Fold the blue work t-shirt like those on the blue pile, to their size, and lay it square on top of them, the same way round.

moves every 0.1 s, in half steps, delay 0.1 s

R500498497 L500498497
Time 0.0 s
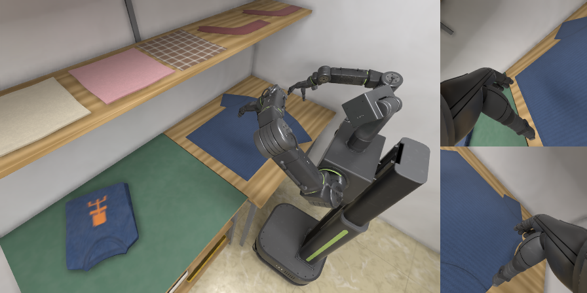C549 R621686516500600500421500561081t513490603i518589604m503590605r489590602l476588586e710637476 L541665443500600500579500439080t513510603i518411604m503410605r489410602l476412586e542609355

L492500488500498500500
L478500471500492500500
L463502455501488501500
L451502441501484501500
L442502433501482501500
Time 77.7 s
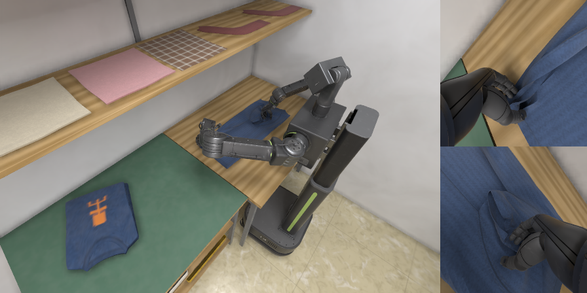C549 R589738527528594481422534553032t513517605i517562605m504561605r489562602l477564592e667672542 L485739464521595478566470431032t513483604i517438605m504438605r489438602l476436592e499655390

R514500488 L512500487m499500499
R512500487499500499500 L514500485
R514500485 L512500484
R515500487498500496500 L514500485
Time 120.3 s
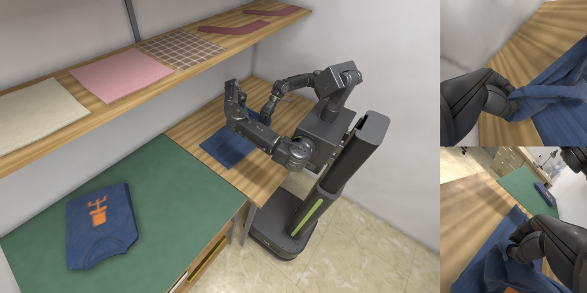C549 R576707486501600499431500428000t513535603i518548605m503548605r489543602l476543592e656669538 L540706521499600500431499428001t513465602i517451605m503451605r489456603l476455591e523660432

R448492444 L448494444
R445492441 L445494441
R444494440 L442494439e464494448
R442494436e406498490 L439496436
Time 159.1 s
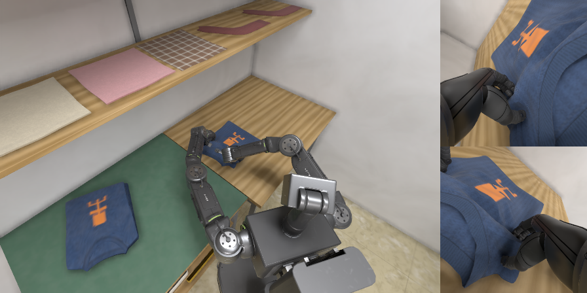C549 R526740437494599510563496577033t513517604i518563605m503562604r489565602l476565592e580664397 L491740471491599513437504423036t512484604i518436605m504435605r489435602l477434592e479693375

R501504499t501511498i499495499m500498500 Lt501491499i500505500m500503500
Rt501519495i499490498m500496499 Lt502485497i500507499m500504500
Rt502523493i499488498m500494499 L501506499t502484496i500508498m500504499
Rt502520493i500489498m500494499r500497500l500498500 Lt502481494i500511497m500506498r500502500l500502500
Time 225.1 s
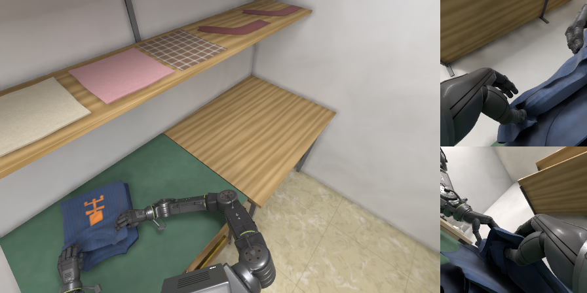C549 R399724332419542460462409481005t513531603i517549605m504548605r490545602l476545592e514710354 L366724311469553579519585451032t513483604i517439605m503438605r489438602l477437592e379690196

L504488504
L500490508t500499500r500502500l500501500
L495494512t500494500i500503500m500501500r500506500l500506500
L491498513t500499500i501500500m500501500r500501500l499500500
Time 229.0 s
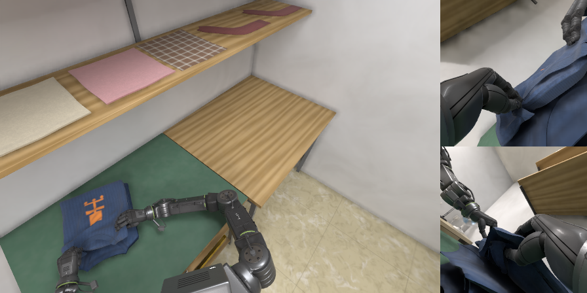C549 R399724332419542460462409481005t513531603i517549605m504548605r490545602l476545592e514710354 L365726311474572565526570433000t512465605i518460604m502458607r489461602l476460592e378685197

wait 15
L503498497
L504498493501500501500
L508498486504500501500
L510498480506500503500
L515498475509500502500
L516498474513500504500
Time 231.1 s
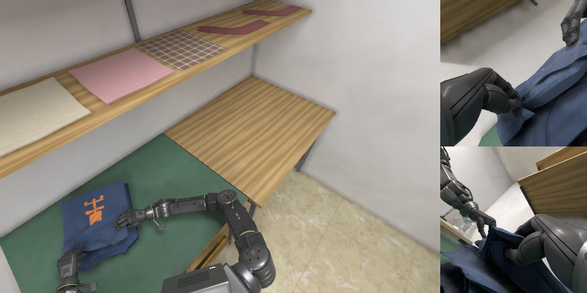C549 R399724332419542460462409481005t513531603i517549605m504548605r490545602l476545592e514710354 L366726310474571566526571434000t512465605i518460604m502458607r489461602l476460592e379685195

L516498474514500505500
L515498481512502505500
hold
hold
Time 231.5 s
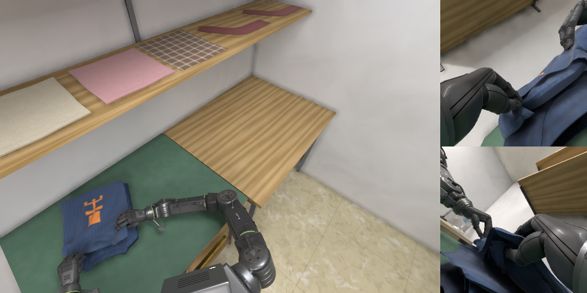C549 R399724332419542460462409481005t513531603i517549605m504548605r490545602l476545592e514710354 L368726306472565570524576439000t512465605i518460604m502458607r489461602l476460592e380687192

hold
L501498499
hold
hold
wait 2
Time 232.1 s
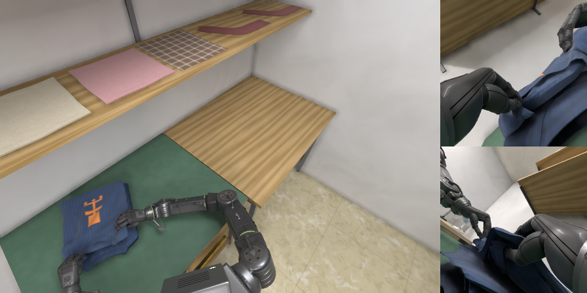C549 R399724332419542460462409481005t513531603i517549605m504548605r490545602l476545592e514710354 L369726306472564571523576440000t512465605i518460604m502458607r489461602l476460592e381687191

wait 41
L507498493507498501500
L512500484513498504500
L515502478519498506500
L517504475520500508500
L517506475520500508500
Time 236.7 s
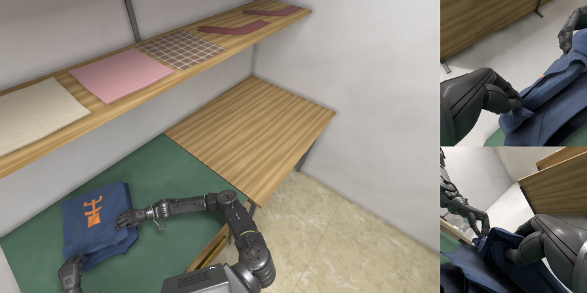C549 R399724332419542460462409481005t513531603i517549605m504548605r490545602l476545592e514710354 L369726304470560574522580444000t512465605i518460604m502458607r489461602l476460592e381687190

L517508478519500506500
L514506485514500505500
L508504491
hold
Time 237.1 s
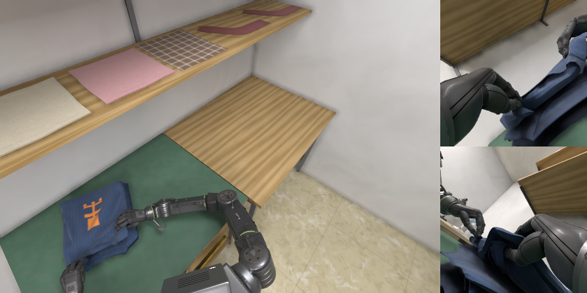C549 R399724332419542460462409481005t513531603i517549605m504548605r490545602l476545592e514710354 L372727301468551580519586452000t512465605i518460604m502458607r489461602l476460592e382689189

hold
hold
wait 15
L501498496500502500500
L498496493
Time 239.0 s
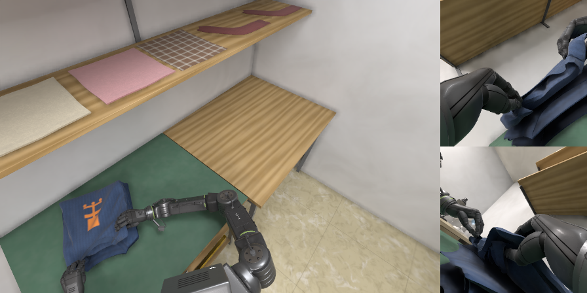C549 R399724332419542460462409481005t513531603i517549605m504548605r490545602l476545592e514710354 L372727300468550581519587454000t511465605i518460604m502458607r489461602l476460592e382690189

L497496492
L495496490
Rt501513496 L493496490
L493496490
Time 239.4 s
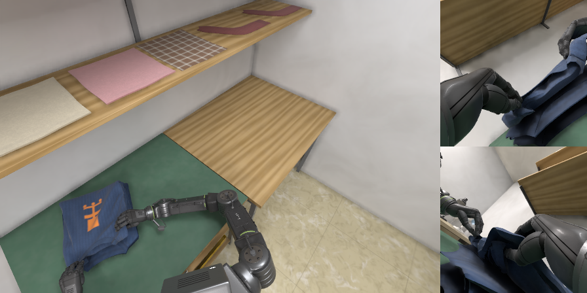C549 R399724332419542460462409481005t513531603i517549605m504548605r490545602l476545592e514710354 L371727299469550581518587454000t511465605i518460604m502458607r489461602l476460592e382689188

Rr500498500 L497500494
Rm500495498l501499500 L501506499
Ri500490497r500497499 L506510503
Rr500497499 L507512504e495504514
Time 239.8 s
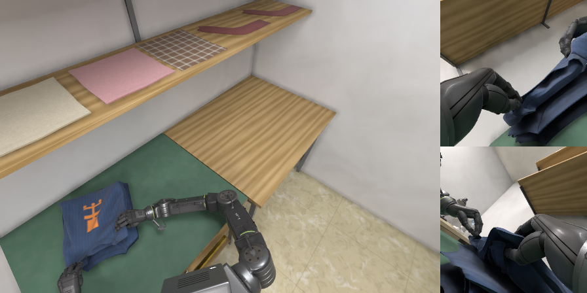C549 R399724332419542460462409481005t513531604i517549605m504548606r489545603l477544592e514710354 L370727299469550581518587454000t511465605i518460604m502458607r489461602l476460592e383689187

Rt501513495 L509510505e495504514
Rt501514495 L507506507e495502512
L509506508499500501500e495504514
L509504508
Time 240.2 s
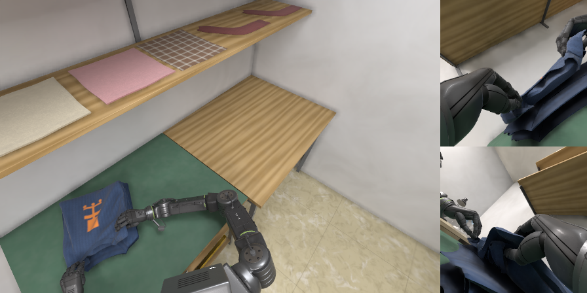C549 R399724332419542460462409481005t513531604i518549606m504548605r489544603l477544592e514710354 L371729300469550581518587454000t511465605i518460604m502458607r489461602l476460592e382689189

Rl500499500 L509504508
L510504507
L510504507
L510504507
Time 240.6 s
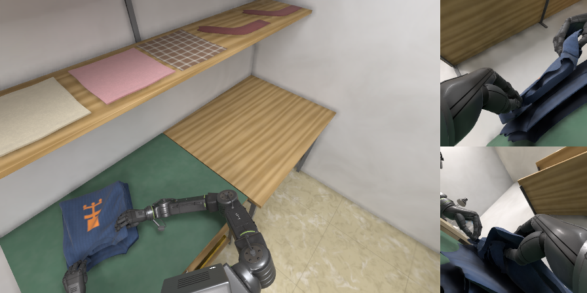C549 R399724332419542460462409481005t513531604i518549606m504548605r489543603l477543592e514710354 L372730301468550581518587453000t511465605i518460604m502458607r489461602l476460592e381690191

hold
hold
hold
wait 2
L502496504t503485494
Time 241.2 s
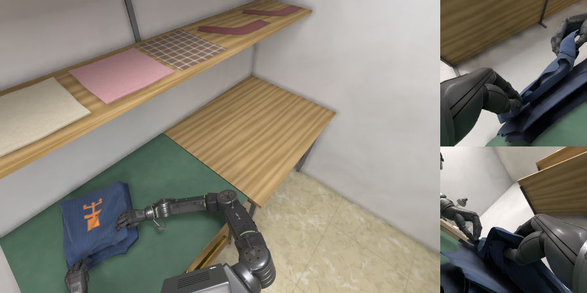C549 R399724332419542460462409481005t513531604i518549606m504548605r489543603l477543592e514710354 L373730302468550581518587453000t511464605i518460604m502458607r489461602l476460592e381691192

Lt503487495i499507497m502506496
L500494506t502496498i500499500m501499498r500494501l499495500
L500494503t501499499i500497500r500495500l500495500
L500492503t501507500i500492501m500493499r500492500l500491500
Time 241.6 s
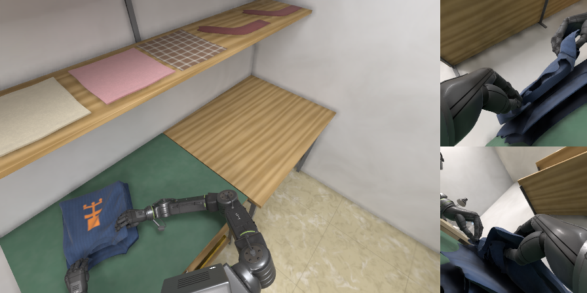C549 R399724332419542460462409481005t513531604i518549606m504548605r489543603l477543592e514710354 L373730303469550581518587453000t512464604i518458605m503457606r489459602l476458592e381691192

L501492501t501503500i500496500m500497499r500496500l501496500
L501492501t501509500i500491500m500492499r500492500l501494500
L501492499t500503500i500496500m500498499r500497500
L503492494t500507500i500492500m500494500r500492500l500493500
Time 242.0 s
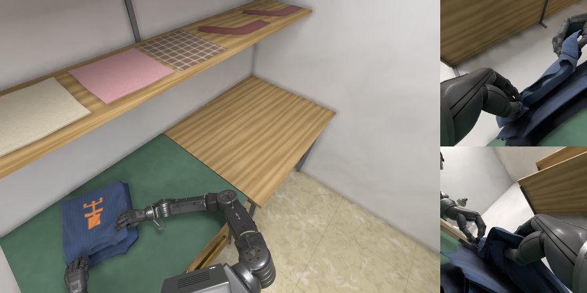C549 R399724332419542460462409481005t513531604i518549606m504548605r489543603l477543592e514710354 L373729303469550581518586453007t513470604i518452605m503450605r489451602l477451592e381691192

L504492487t500503500i500497500m500498500r500496500
L505494483t500508500i500493500m500493500r500492500l500492500
L508494480t500503500i500498500m500498500r500498500l500497500
L508494480t500506500i500494500m500494500r500495500l500494500
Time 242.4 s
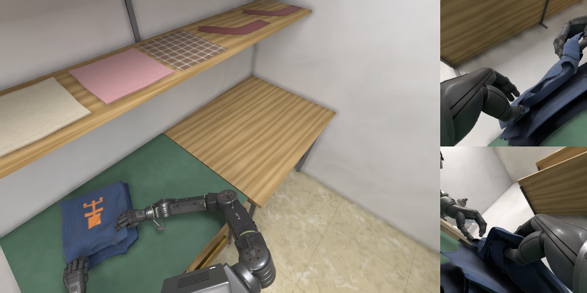C549 R399724332419542460462409481005t513531604i518549606m504548605r489543603l477543592e514710354 L373728301469550581518587453019t513477604i518445605m503445605r489444602l477443592e381690191

L508494480t500502500i500497500m500498500r500498500l500498500
L508494480t500504500i500495500m500496500r500495500l500496500
L508494480i500498500r500497500
L519494485t500504500i500496500m500496500r500496500l500496500
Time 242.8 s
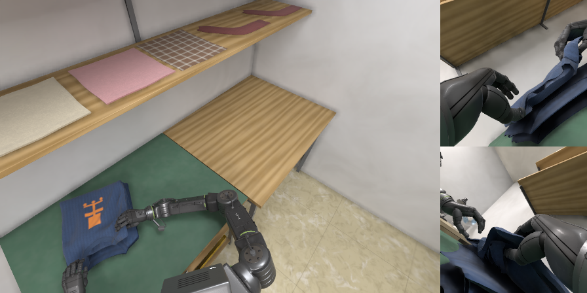C549 R399724332419542460462409481005t513531604i518549606m504548605r489543603l477543592e514710354 L374727298468550581518586453027t513480604i518440605m503441605r489440602l477439592e382689188

L529492492i500498500
L539490496t500505500i500496500m500496500r500496500l500496500
L543488501t500503500r500498500
L547490508t500503500i500497500m500497500r500497500l500497500
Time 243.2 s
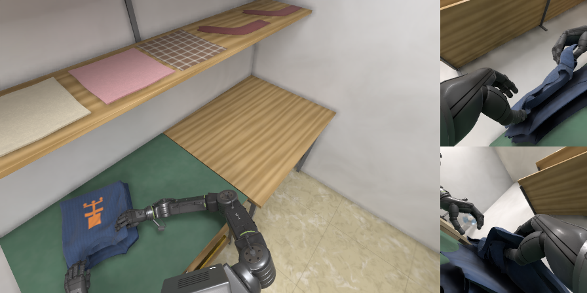C549 R399724332419542460462409481005t513531604i518549606m504548605r489543603l477543592e514710354 L378726297468550581518587453035t513484604i518437605m503437605r489436602l477435592e383688186

L552492518t500502500m500498500l500498500
L553494525t500502500i500498500m500498500r500498500l500498500
L556494527t500503500i499498500m500498500r500498500l500498500
L555494529t500502500
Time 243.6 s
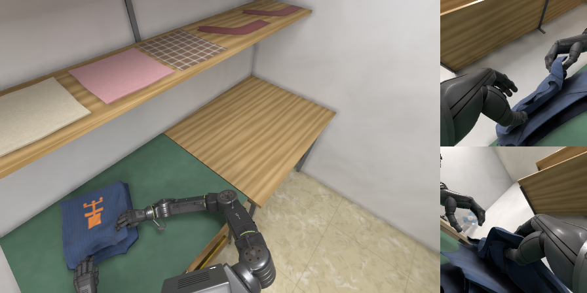C549 R399724332419542460462409481005t513531604i518549606m504548605r489543603l477543592e514710354 L385725299468550581518587453040t512487604i518434605m503434605r489434602l477432592e382690189

L555494529t500502500i500498500m500498500r500498500l500498500
L555494529e489522547
L552494526e491520546
L539494520
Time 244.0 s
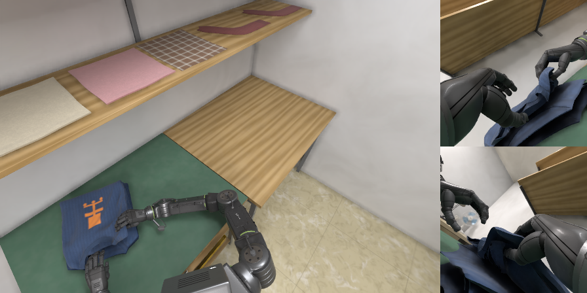C549 R399724332419542460462409481005t513531604i518549606m504548605r489543603l477543592e514710354 L394725304468550581518587453044t512489604i518432605m503432605r489432602l476430592e381694195

hold
hold
hold
hold
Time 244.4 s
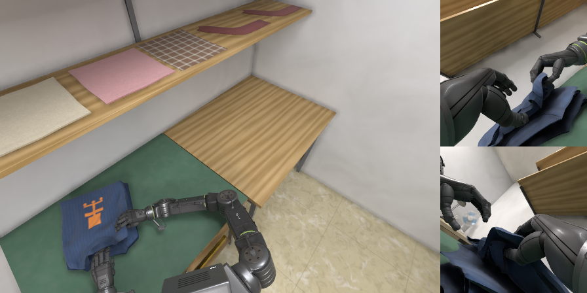C549 R399724332419542460462409481005t513531604i518549606m504548605r489543603l477543592e514710354 L397724306468550581518587453044t512489604i518432605m503432605r489432602l477430592e380695199

R501496501493500496500 L503500503t500501500
R503494503487500493500 L503500506501498499500i500499500m500499500r501499500l500499500
R502490504481500491500 L505500510
R500490503481500491500 L506500511t500501500r500499500
R500490503481500491500 L508500512500500500500r500499500
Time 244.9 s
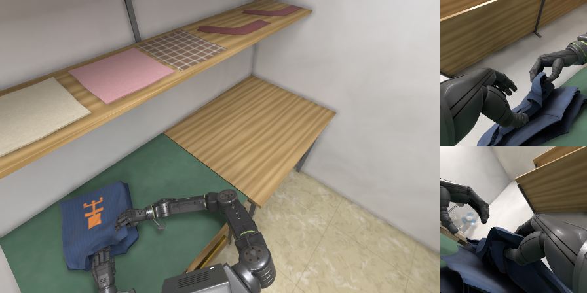C549 R399723332420542458460410486005t513531604i518549606m504548605r489543603l477543592e514710354 L397724307468550581519587454046t512490604i518431605m503431605r490431602l476429592e380696200

R500490503481500491500 L506502511i500499500m500499500l501499500
R500490503480500490500 L506500511
R499488501480500490500 L506500511t500501500r500499500
R499488501480500490500 L508500512
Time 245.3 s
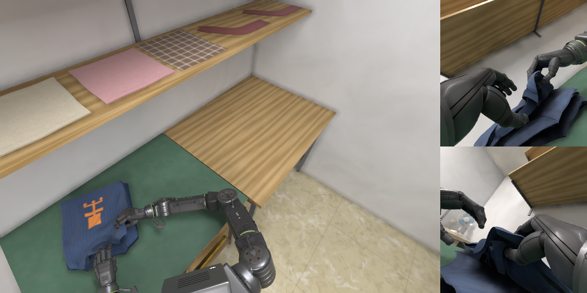C549 R399722333422542453455411495005t513531604i518549606m504548605r489543603l477543592e514709355 L398725309468550581519587454047t512490604i518431605m503431605r490430602l477428592e379697202

R499488501481500491500 L506500511i500499500
R499488504480500492500 L506502511
R499488504480500492500 L506500511t500501500m500499500r500499500l500499500
R500490503481500491500 L508500512
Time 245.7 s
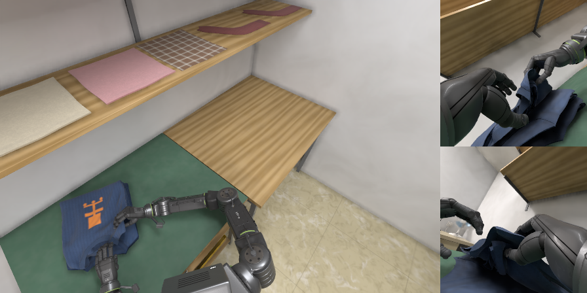C549 R399720333425541449450414505005t513531604i518549606m504548605r489543603l477543592e514708355 L399725311468550581519587454048t512491604i518430605m503430605r490430602l477428592e379698204

R500490503481500491500 L506500511
Rm500495498 L505500510
hold
hold
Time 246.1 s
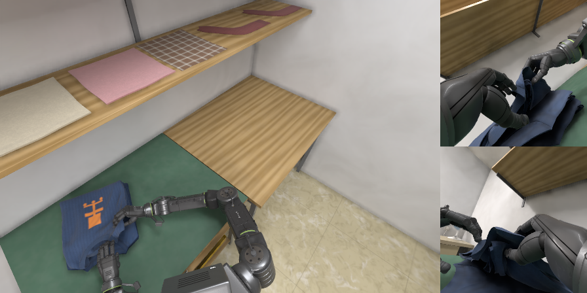C549 R398719334427539445446417513005t512531604i518549606m504548605r489543603l477543592e514707355 L399725313468550581519587454049t512492604i518430605m503430605r490429602l477427592e379699206

R501498499499500499500
hold
hold
L501496501503500503500t500502500i500498500m500498500r500498500l500498500
L502494504507502504500
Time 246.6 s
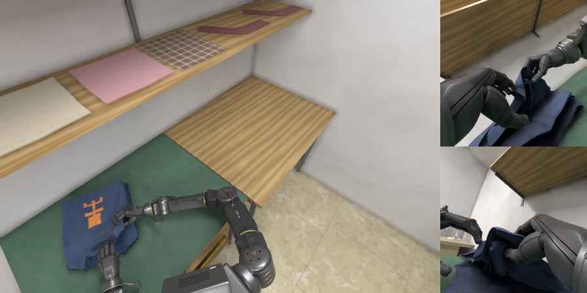C549 R398719334427539444445418514005t512531604i518549606m504547606r489543603l477543592e514707356 L399725313468550581519587454049t512492604i518430605m503430605r490429602l477427592e379699207

L500492508510502504500t500504500i500496500m500496500r500496500l500497499
L500492508512500505500t500502500i500498500m501498500r500498500l500499500
L499492510512500505500t500505500i500496500m501496500r500496500l500497499
L499492510512500505500
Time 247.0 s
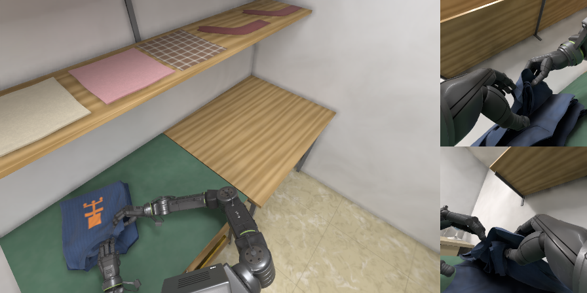C549 R398719334427539444445418514005t512531604i518549606m504547606r489543603l477543592e514707356 L399724315468545583517589458056t512495604i518426605m503426605r490426602l477425592e379700208

L498492517510500504500
L494494524509500502500
L490496529e498502528
L490496532504500501500
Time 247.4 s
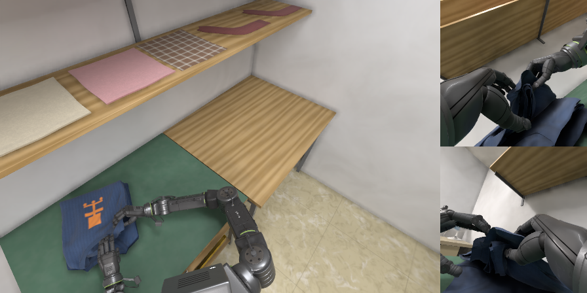C549 R398719334427539444445418514005t512531604i518549606m504547606r489543603l477543592e514707356 L398723318467540585515592463062t512498604i518424605m504424605r489423602l477422591e379702210

L490496532504500501500
L490496529504500501500t501497500i500502500m500502500r500502500l500502501
L495494520t501494500i500504500r500507500l500507501
L499490510t500497500i500503500r500502500l500502501
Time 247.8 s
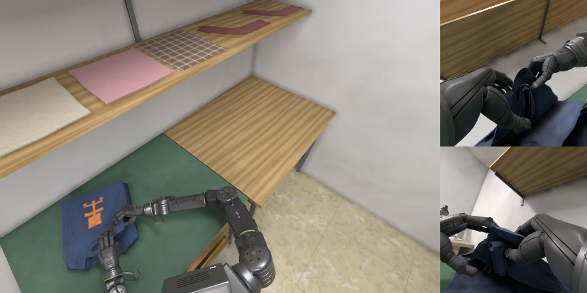C549 R398719334427539444445418514005t512531604i518549606m504548606r489543603l477543592e514706356 L396723322467538586514593465060t512497604i518424605m504424605r490424602l477423591e379702214

L503486503t500497500i500503500r500505500l500505500
L504486498t500493500i500505500m500503500r500505500l500504500
L505488494t500496500m500505500r500503500l500503500
L508490491499500501500t500495500i500506500r500504500l500502500
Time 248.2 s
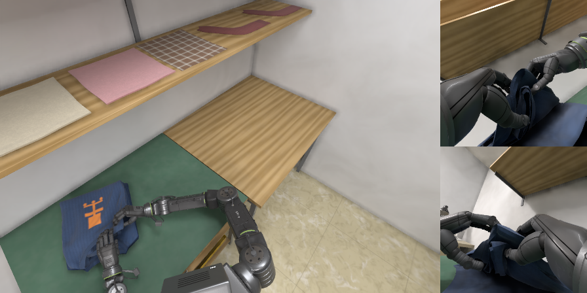C549 R398719334427539444445418514005t512531604i518549606m504547606r489543603l477543592e514706356 L396721323466538586514593465050t513491604i518429605m504427605r490431602l477430592e379702215

L508490488m500505500
L508492488i500501500m499500500r500504500l500504500
L508492488499500499500t500493500i500503500m500502500r500504500l500504500
L508494488t500496500i500505500m500504500r500504500
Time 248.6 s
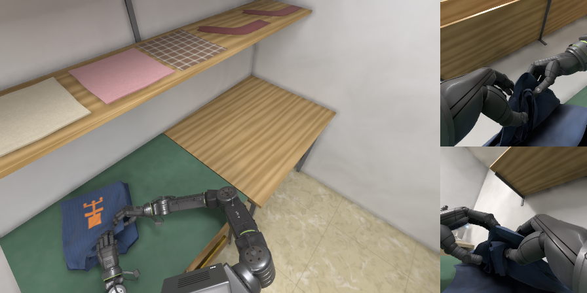C549 R398719334427539444445418514005t512531604i518549606m504547606r489543603l477543592e514706356 L397720322466538586514592464043t513488604i518433605m503431605r490434602l477432592e379701214

L511494488496500499500t500496500r500504500l500504500
L511494488t500496500i500504500m500505500r500505500l500504500
L509496490496500499500i500504500m500505500l500504500
L509496490t500496500i500504500m500505500r500505500l500504500
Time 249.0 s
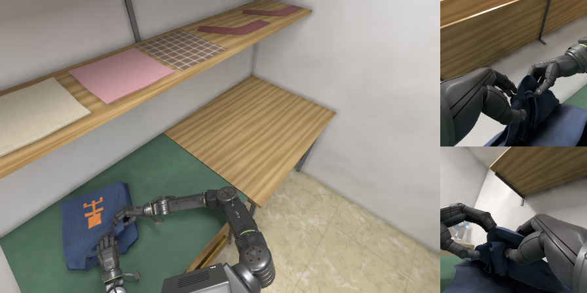C549 R398719334427539444445418514005t512531604i518549606m504547606r489543603l477543592e514706356 L398719320466540585514592463032t513482604i518439605m504436605r490439602l477437592e379701212

L508496488496500499500t500496500i500504500m500505500r500504500l500505500
L508496488t500496500i500504500m500505500
Lt499500500i500499500m499500500r500502500l500503500
Lt500495499i500502500m500501500r500503500l500504500
